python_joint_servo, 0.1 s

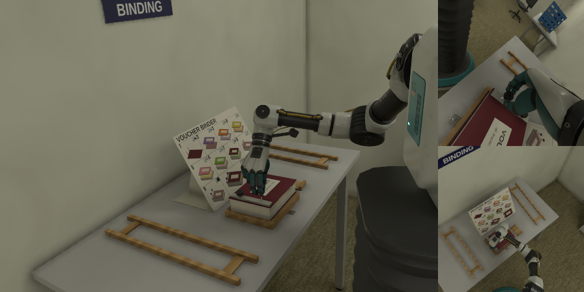R joints 12 46 86 82 -91 -76, 401 -407 122, 0 0 -100, 23 97 0, 18, tips 15 30 124, 23 63 125, 6 63 126, -10 43 56, -22 42 51. Torso joints 434. Base. Camera 235 659 696, 25 -90 -36, -97 -23 -9
arm.servo_j([0.209, 0.808, 1.502, 1.426, -1.587, -1.331])
arm.gripper.move(0.018)
arm.move_thumb(0.015, 0.030, 0.124)
arm.move_index(0.023, 0.063, 0.125)
arm.move_middle(0.006, 0.063, 0.126)
arm.move_ring(-0.010, 0.043, 0.056)
arm.move_little(-0.022, 0.042, 0.051)
torso.move(0.434)
base.move(0.000, 0.000, 0.000)

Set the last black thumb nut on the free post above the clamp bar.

arm.servo_j([0.209, 0.797, 1.489, 1.414, -1.584, -1.342])
arm.gripper.move(0.003)
arm.move_thumb(0.016, 0.038, 0.122)
arm.move_index(0.023, 0.059, 0.124)
arm.move_middle(0.006, 0.058, 0.124)
arm.move_little(-0.021, 0.041, 0.052)
